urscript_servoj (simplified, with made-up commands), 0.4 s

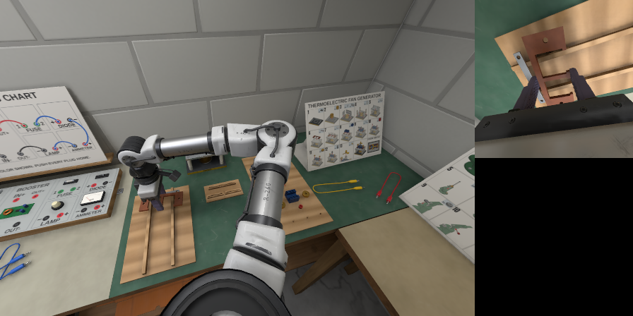R joints 31 98 -93 117 -84 84 -7, 630 200 64, 0 0 -100, -100 -3 0, 55. Torso joints 659. Base. Camera 252 -12 589, 72 -11 -69, -15 -99 0
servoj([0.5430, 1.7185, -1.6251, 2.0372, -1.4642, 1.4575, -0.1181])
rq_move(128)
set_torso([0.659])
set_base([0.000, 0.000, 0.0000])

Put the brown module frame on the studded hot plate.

servoj([0.6070, 1.7686, -1.5402, 1.8668, -1.3748, 1.5414, -0.3720])
rq_move(148)
